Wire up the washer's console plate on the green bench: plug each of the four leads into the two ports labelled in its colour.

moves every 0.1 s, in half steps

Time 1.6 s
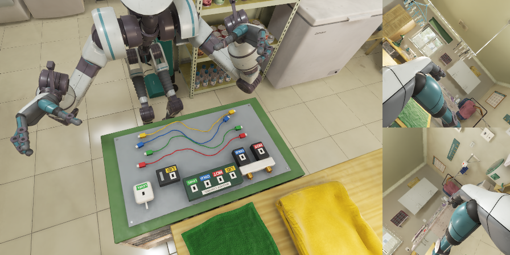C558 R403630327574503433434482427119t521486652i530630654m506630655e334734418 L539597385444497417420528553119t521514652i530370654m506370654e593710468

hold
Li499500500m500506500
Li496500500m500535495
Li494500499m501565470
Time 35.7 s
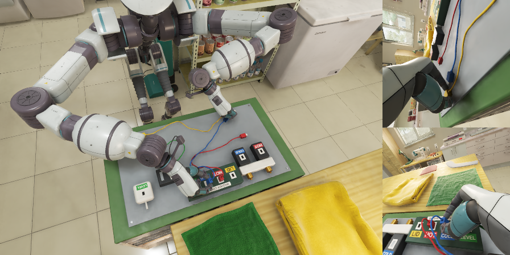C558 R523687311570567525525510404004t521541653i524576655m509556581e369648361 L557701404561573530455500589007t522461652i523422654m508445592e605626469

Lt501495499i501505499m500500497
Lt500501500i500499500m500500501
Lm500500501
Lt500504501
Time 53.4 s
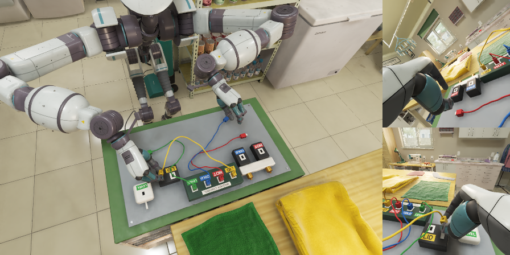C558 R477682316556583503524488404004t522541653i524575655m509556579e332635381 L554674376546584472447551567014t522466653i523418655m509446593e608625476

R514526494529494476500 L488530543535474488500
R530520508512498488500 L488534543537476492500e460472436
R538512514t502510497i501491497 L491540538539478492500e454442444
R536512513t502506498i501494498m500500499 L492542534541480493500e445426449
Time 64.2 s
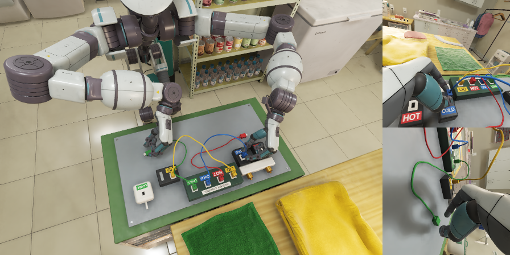C558 R464694347435568467545500411013t521534653i523582655m509554592e382616365 L566688341435572478465497594005t522460653i524425654m509445581e616644491

R503522504500494500500t500501500i500499500 L499506506494500504500
R499528502t500501500i500499500 L501508503
R498526499t500504499i500496499m500500498 L500508500
R500520500t501510498i501491498m500499496 L500506500
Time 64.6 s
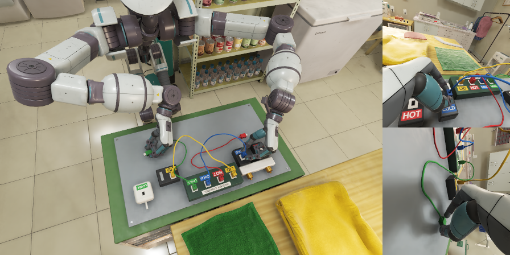C558 R464700347436568465547500412008t522538652i523578654m509554591e383618364 L566689342433571476465499594005t522460653i524425654m509445581e616645492

R500512500t500498500i500502500m500500501 L500506500
Rt500500501i500500501m500500501 L500508500
R500504500t501504499i501496499m500501498 L500508500
Rt501510498i501491498m500500496
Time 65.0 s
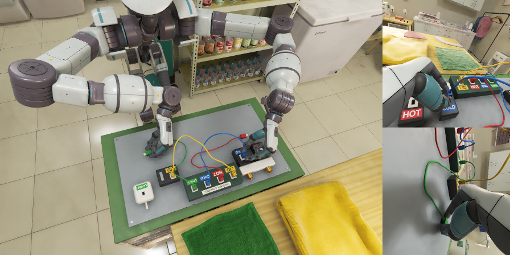C558 R464700348436568465547500412006t522539653i524577654m509554591e383619363 L566690342433571476465499594005t522460653i524425654m509445581e616646492

Rt500498501i500502501m500500502 Lt501495499i501506499
Rt499495501m500500503 Lt501494499i501507499
Ri499504501 Lt500492498i501508498m500500499
Rm499500502 Lt500491497i501509497m500500498
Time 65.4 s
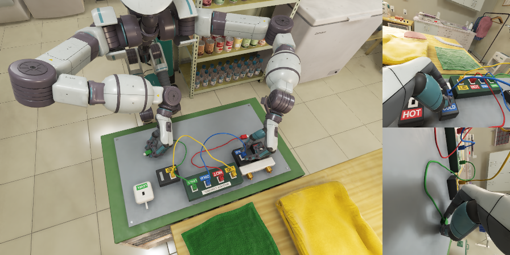C558 R464700348436568465547500412009t521537653i523578655m509554592e383619363 L566690342433571476465499594005t522460653i524426655m509445580e616646492

Rt500500501 Lt501489497i502510497
Rt500501500 Li502511497
Ri499504501
hold
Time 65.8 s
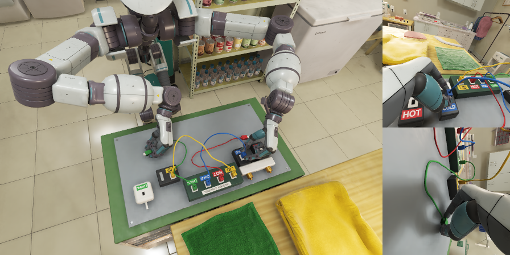C558 R464700348436568465547500412008t521537653i523578655m508554593e383619363 L566690342433571476465499594004t522460653i524426655m509445579e616646492

hold
hold
hold
hold
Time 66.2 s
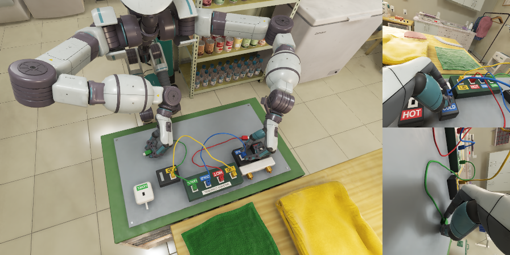C558 R464700348436568465547500412009t521537653i523579655m508554593e383619363 L566690342433571476465499594004t522460653i524426655m509445579e616646492

hold
hold
Ri500503500
hold
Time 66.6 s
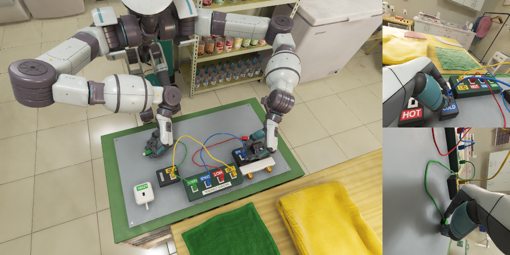C558 R464700348436568465547500412009t521537653i523580655m508554593e383619363 L566690342433571476465499594004t522460653i524426655m509445579e616646492

hold
hold
hold
hold
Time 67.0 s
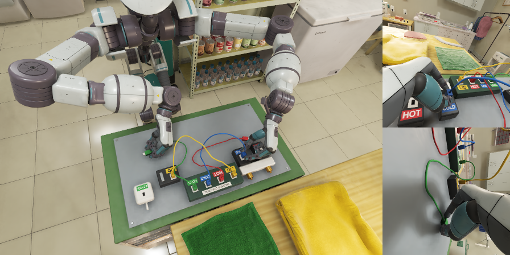C558 R464700348436568465547500412009t521537653i523580655m508554593e383619363 L566690342433571476465499594004t522460653i524426655m509445579e616646492

hold
Ri500501500
hold
hold
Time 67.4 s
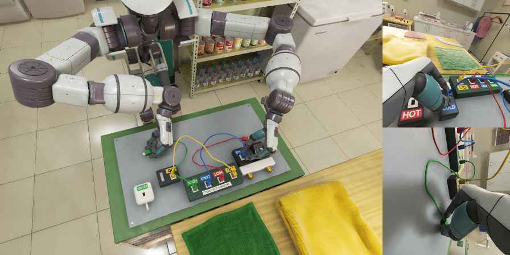C558 R464700348436568465547500412009t521537653i523580655m508554593e383619363 L566690342433571476465499594004t522460653i524426655m509445579e616646492

hold
hold
Ri500500501
hold
hold
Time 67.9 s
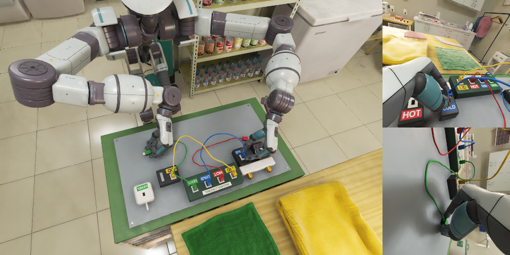C558 R464700348436568465547500412009t521537653i523580655m508554593e383619363 L566690342433571476465499594004t522460653i524426655m509445579e616646492

hold
hold
hold
hold
R496502498t500502500i501495499 L498510499501500498500t502486496i501513495
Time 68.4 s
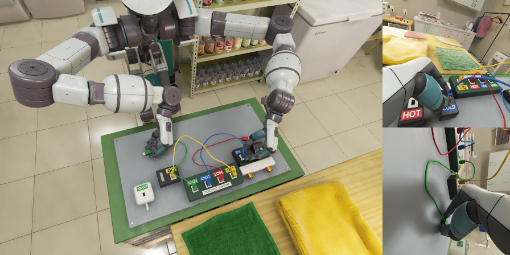C558 R464700348436568465547500412009t521537653i523580655m508554593e383619363 L566691342434571476465499594004t522460653i524426655m509445579e616646492

R495502497t500501500i500497499 L498516499502500496500t503477492i503522491m500500501
Rt501507499i502490498m500500498 L498520499t503473490i504525489
Rt502515496i503483495m501499496 L498522499502500496500m500499500
Rt502523492i504476491 L498524499502500496500i505525490
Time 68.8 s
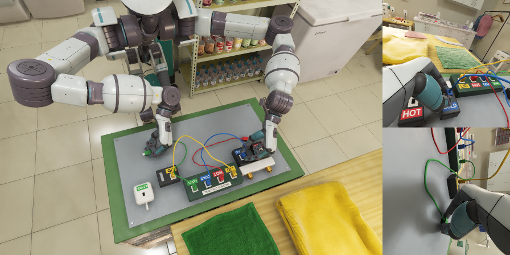C558 R463700348436568465547500412003t522541653i524575655m509554591e382619363 L566692342435572476465500594003t523459652i524427654m509444579e616646492

Rt502520493i504478492m500500496 L498526499504500497500m500500499e498492495
Rt502517495i503482494m500500496 L499532497504500497500e498494495
Rt502509498i502489497m500500496 L495536496e498502490
Rt501505499i500493498m500500496 L495540497504500497500e499508493
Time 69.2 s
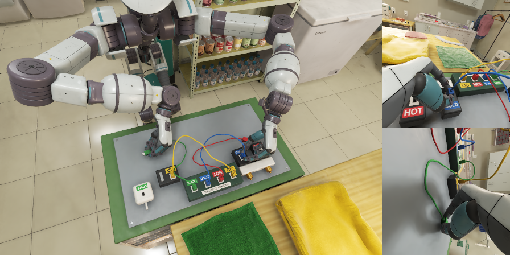C558 R463700348436568465547500412003t521541653i524575655m509553586e383619363 L567694342436573475464500593003t528459652i530427655m509444579e616645492

Rm500500496 L495544497
Rt501505499i501494499m500500496 L495544496
R503504495i501495499m500500496
Rt502504499m500501497
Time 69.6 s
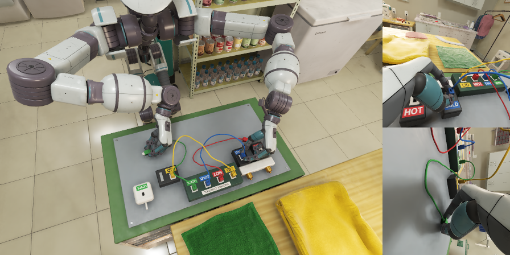C558 R463700348436568465547500412004t521540653i524575655m509554581e382619363 L567694342436573475464500593003t528459652i531427655m509444579e616645492

Rt501504499i500496499m500502499
Rt501503499m500501501
Ri500497499m500500502
R504506493m500500503
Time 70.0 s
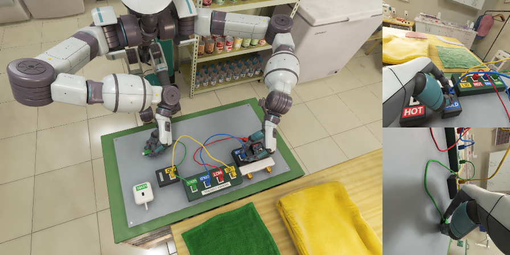C558 R463700348436568465547500412005t522540653i524575655m509555581e382619363 L566694342436573475464500593003t528459652i531427655m509444579e616645492

R505508489
hold
Rt501507499i501496499
Rt501509497i501494498m500500498
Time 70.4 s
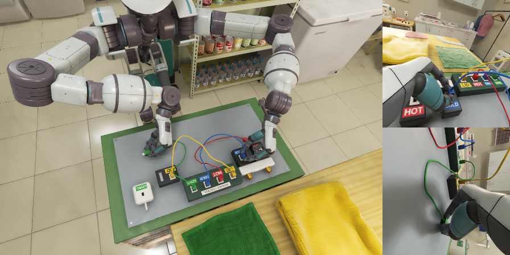C558 R463700347436568465547500412005t521539653i524574654m509555583e382620363 L566694342436573475464500593003t528458652i531426655m509444579e616645491

Rt501511497i501492498m500500497
Rt502512496i502491497m500500497
Rt502513496i502489496m500501498
Rt502514496i502488496m500501498
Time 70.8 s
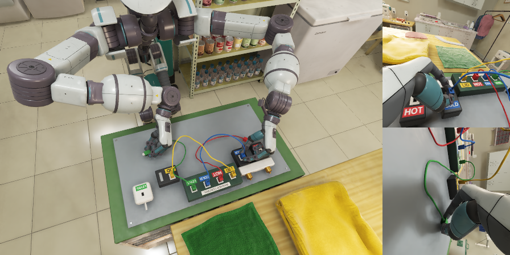C558 R463700347436568465547500412004t521541652i524574654m509556580e383620363 L566694342436573475464500593003t528458652i531426655m509444579e616645491

Rt502515496i502487496
Rt502517495i502484495
hold
Ri502485495
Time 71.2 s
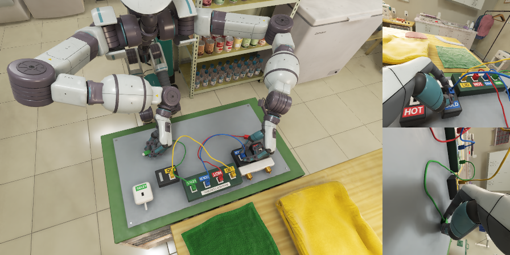C558 R463700347436568465547500412004t521541653i524574654m509556579e383620363 L566694342436573475464500593003t528458652i531426655m509444579e616645491

Rt502515496i502486496
Rt502514496i502487496
Rt503513496i502488496
Rt503512497i502490497
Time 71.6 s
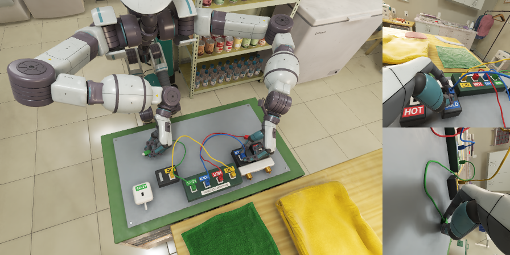C558 R463700347436568465547500412004t521540653i524574654m509556579e383620363 L566694342436573475464500593003t528458652i531426655m509444579e616645491

Rt502511497
Rt502510497i502491497
Ri501492497
hold
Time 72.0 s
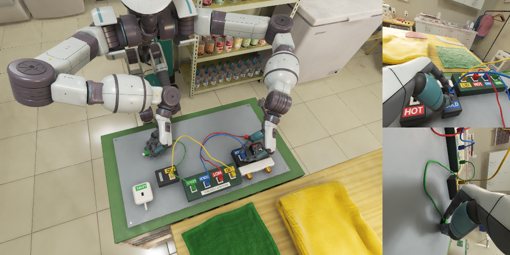C558 R463700347436568465547500412005t522540653i524574654m509556579e383620363 L566694342436573475464500593003t528458652i531426655m509444579e616645491

Rt502511497i501491497
Rt502514496i502488496
Rt502516495i502486495
hold
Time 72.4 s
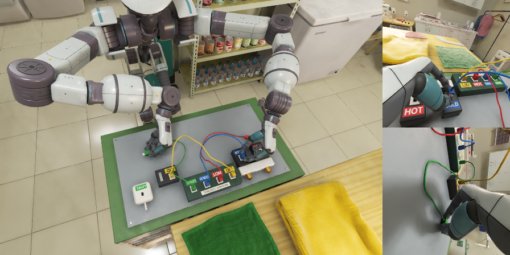C558 R463700347436568465547500412004t522540653i524574654m509556579e383620363 L566694342436573475464500593003t528458652i531426655m509444579e616645491

Rt502516495
Rt502517495i502485495
Rt503517495
hold
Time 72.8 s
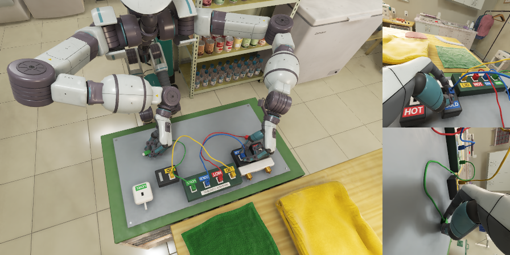C558 R463700347436568465547500412004t522541653i524574654m509556579e383620363 L566694342436573475464500593003t528458652i531426655m509444579e616645491

hold
hold
hold
Rt502516496i502486496
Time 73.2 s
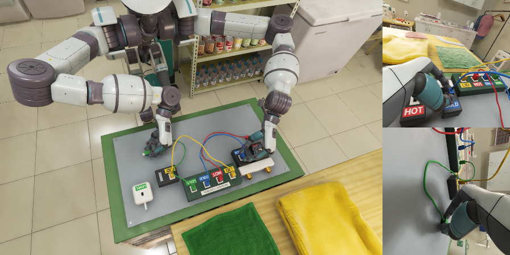C558 R463700347436568465547500412004t522541653i524574654m509556579e383620363 L566694342436573475464500593003t528458652i531426655m509444579e616645491

hold
hold
Rt503513496i502488496
Rt502511497i501490497
Rt502509497i501492497
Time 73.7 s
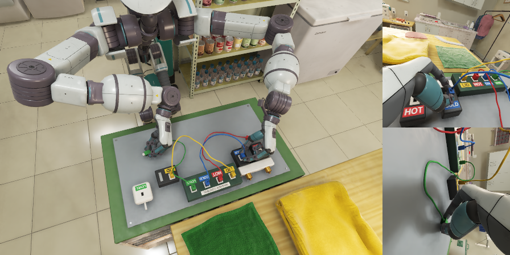C558 R463700347436568465547500412004t522540653i524574655m509556579e383620363 L566694342436573475464500593003t528458652i531426655m509444579e616645491

Rt502508498i501493498
Ri501494498
Rt502510497i501492498
Rt502512497i502491498
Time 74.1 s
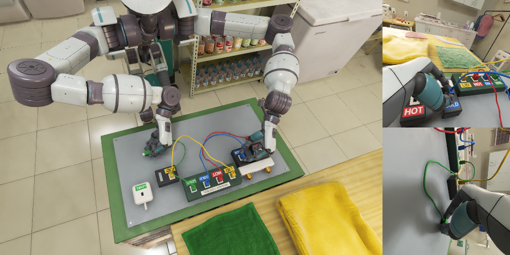C558 R463700347436568465547500412005t522540653i524574654m509556579e383620363 L566694342436573475464500593003t528458652i531426655m509444579e616645491

hold
hold
Rt501510497i501492497
Rt501509498i500493498
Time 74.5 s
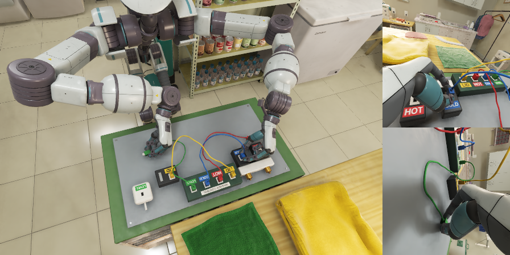C558 R463700347436568465547500412004t522540653i524574655m509556579e383620363 L566694342436573475464501593003t528458652i531426655m509444579e616645491

Rt501508498
Rt502509498i501493498
Rt502509498
Rt502508498i501494498
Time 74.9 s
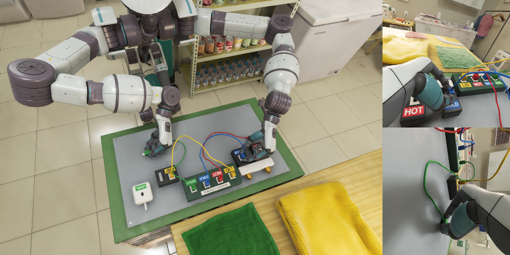C558 R463700347436568465547500412005t522540653i524574655m509556579e383620363 L566694342436573475464501593003t528458652i531426655m509444579e616645491

hold
hold
Rt501509497i501493498
Rt501510497i501492498
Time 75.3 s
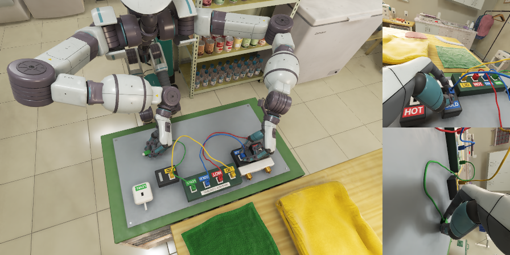C558 R463700347436568465547500412005t522540653i524574655m509556579e383620363 L566694342436573475464501593003t528458652i531426655m509444579e616645491

hold
Rt501512497i501490497
hold
Rt502511497
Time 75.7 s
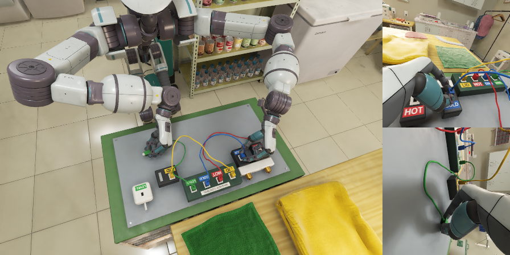C558 R463700347436568465547500412004t522541653i524574655m509556579e383620363 L566694342436573475464501593003t528458652i531426655m509444579e616645491

Rt502510497i502491497
hold
hold
Rt501511497
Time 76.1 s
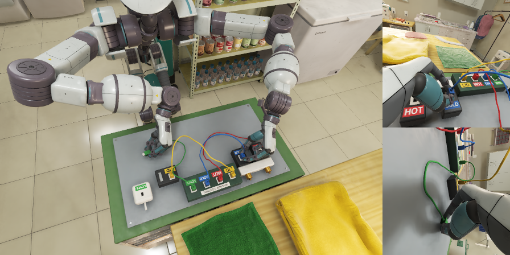C558 R463700347436568465547500412004t522540653i524574654m509556579e383620363 L566694342436573475464501593003t528458652i531426655m509444579e616645491

Rt502513497i502489497
Rt502514496i502488496
hold
Rt501512497i501489497
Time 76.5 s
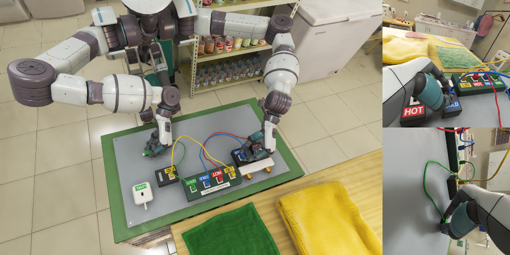C558 R463700347436568465547500412004t522541653i524574654m509556579e383620363 L566694342436573475464501593003t528458652i531426655m509444579e616645491

hold
hold
Rt502511497i502491497
Rt502509498i501492498
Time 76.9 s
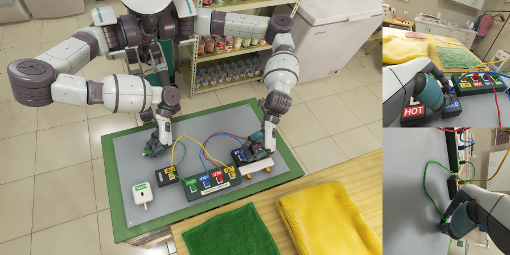C558 R463700347436568465547500412004t522540653i524574655m509556579e383620363 L566694342436573475464501593003t528458652i531426655m509444579e616645491

Rt502508498i501493498
hold
Rt501507498i501494499
Ri501495499
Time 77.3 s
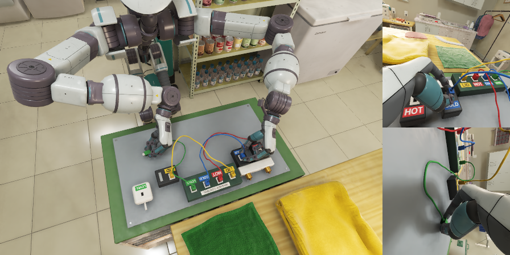C558 R463700347436568465547500412005t522540653i524574655m509556579e383620363 L566694342436573475464501593003t528458652i531426655m509444579e616645491

hold
Rt501506499i501496499
Rt501505499m500499501
Ri501497499m500499502
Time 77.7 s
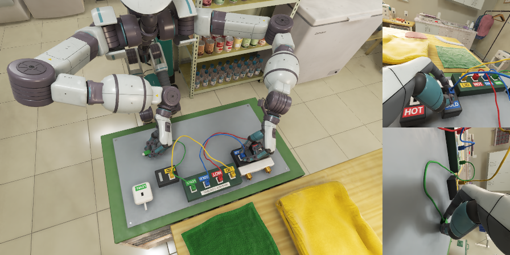C558 R463700347436568465547500412005t522540653i524574655m509555580e383620363 L566694342436573475464501593003t528458652i531426655m509444579e616645491

Rt501504499i500498499m500499503
Rm500500503
Rt500505498i500497499m500500503
Rt501508498i501495499m500500501
Rt501510497i501493498m500500499
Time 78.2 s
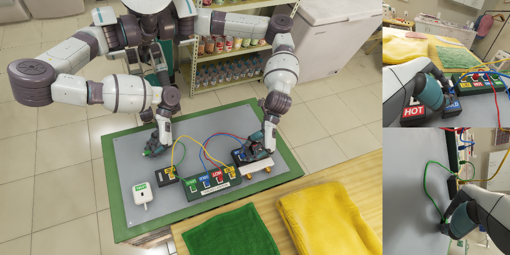C558 R463700347436568465547500412005t522540653i524575655m509555583e383620363 L566694342436573475464501593003t528458652i531426655m509444579e616645491

Rt501512497i501490497m500501497
hold
Rm500500498
Rt502510497
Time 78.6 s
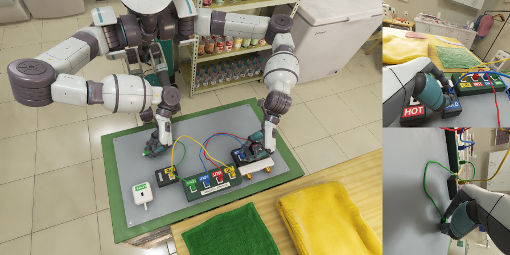C558 R463700347436568465547500412004t522541653i524575655m509556580e383620363 L566694342436573475464501593003t528458652i531426655m509444579e616645491

Rm500500499
hold
hold
hold
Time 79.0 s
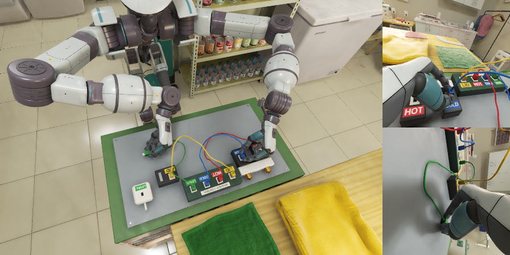C558 R463700347436568465547500412004t522541653i524574655m509556579e383620363 L566694342436573475464501593003t528458652i531426655m509444579e616645491

hold
hold
hold
hold
